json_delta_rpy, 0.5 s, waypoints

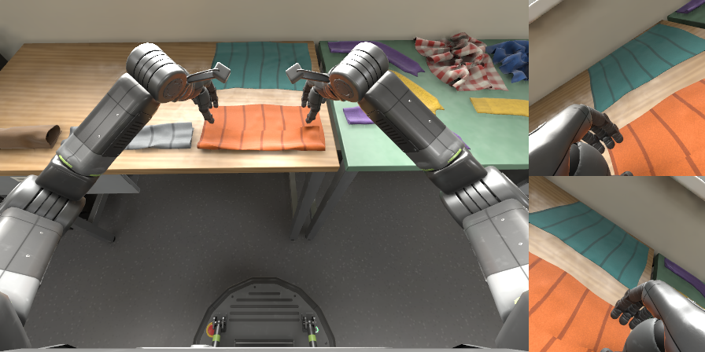R 587 -113 829, 2 13 -99, 100 3 2, 38, tips 15 20 124, 21 73 125, 4 73 125, -13 74 121, -28 76 109. L 585 136 830, 2 -14 -99, -100 0 -2, 37, tips 15 -21 124, 21 -73 125, 4 -74 126, -13 -74 122, -28 -76 110. Base. Head 0 52. Camera 134 0 1270, 50 0 -86, 0 -100 0

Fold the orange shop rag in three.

{"right": {"position": {"x": -35.8, "y": -1.0, "z": -3.5}, "rotation": {"roll": 0.0, "pitch": 1.7, "yaw": -0.5}, "grip": 0.73, "thumb": {"thumb_x": 0.0, "thumb_y": -16.5, "thumb_z": 0.0}, "index": {"index_x": 0.0, "index_y": 15.6, "index_z": 0.0}, "middle": {"middle_x": 0.0, "middle_y": 15.6, "middle_z": 0.0}, "ring": {"ring_x": 0.0, "ring_y": 16.3, "ring_z": 0.0}, "little": {"little_x": 0.0, "little_y": 15.7, "little_z": -0.9}}, "left": {"position": {"x": -34.4, "y": -1.0, "z": -3.7}, "rotation": {"roll": 0.0, "pitch": 1.8, "yaw": 0.4}, "grip": 0.72, "thumb": {"thumb_x": 0.0, "thumb_y": 15.6, "thumb_z": 0.0}, "index": {"index_x": 0.0, "index_y": -15.6, "index_z": 0.0}, "middle": {"middle_x": 0.0, "middle_y": -15.6, "middle_z": 0.0}, "ring": {"ring_x": 0.0, "ring_y": -16.3, "ring_z": 0.0}, "little": {"little_x": -0.2, "little_y": -15.5, "little_z": -1.3}}, "base": {"forward": 0.0, "left": -0.1, "turn_left": 0.0}, "head": {"pan": -0.1, "tilt": 0.0}}
